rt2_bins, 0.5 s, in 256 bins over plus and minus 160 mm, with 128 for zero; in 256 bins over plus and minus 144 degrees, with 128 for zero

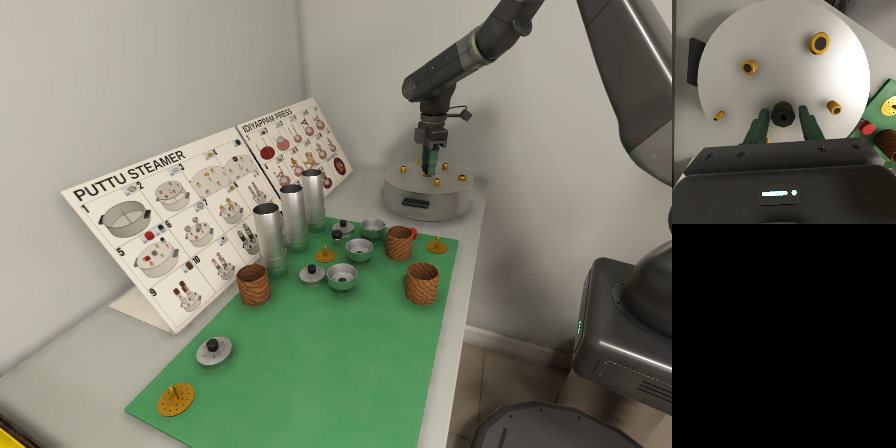R 591 -279 114, 0 0 -100, -67 74 0, 42. Base. Camera 254 604 468, 53 -68 -50, -80 -59 -4

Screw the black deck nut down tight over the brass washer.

0 128 128 128 128 128 182 157 128 128 128
